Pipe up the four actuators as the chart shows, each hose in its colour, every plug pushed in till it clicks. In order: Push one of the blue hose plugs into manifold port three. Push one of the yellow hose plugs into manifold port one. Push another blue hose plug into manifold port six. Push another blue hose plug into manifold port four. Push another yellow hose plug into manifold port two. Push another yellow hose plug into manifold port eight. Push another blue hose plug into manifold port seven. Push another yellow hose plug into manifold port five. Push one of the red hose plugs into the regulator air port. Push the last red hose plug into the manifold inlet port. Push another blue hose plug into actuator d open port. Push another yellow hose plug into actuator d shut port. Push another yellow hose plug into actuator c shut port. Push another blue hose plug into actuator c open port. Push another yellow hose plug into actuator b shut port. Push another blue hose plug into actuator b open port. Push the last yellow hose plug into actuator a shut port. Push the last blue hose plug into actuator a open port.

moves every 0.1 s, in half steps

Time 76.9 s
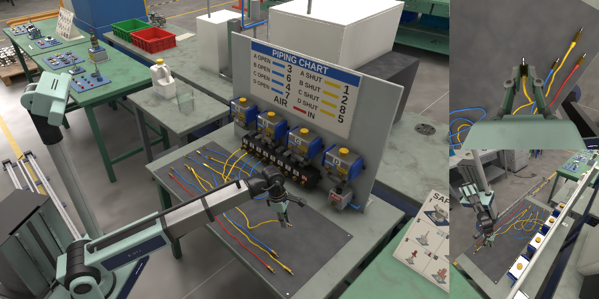C537 R551752464524596488456500410014e513702464

R484488604500450500500
R485494602501450498500
R484498604501450498500
R486500603501450498500
R488502605501450498500
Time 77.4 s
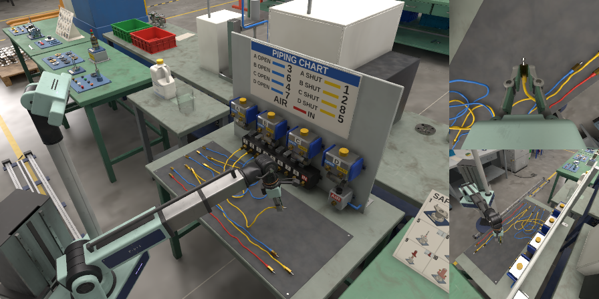C537 R547750486528596498492500400014e509701477

R491504604500448500500
R494504604501448498500
R499506604501448498500
R505510603501450498500
R516516599501450498500
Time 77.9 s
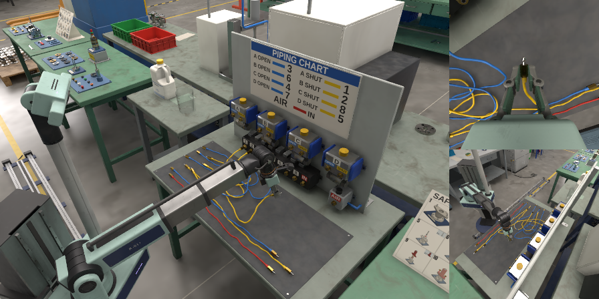C537 R546751504528596507523500403014e510702490

R527520596501450498500
R543526586500450500500
R555530578500450500500
R564534570501456498500
R565536562501464498500
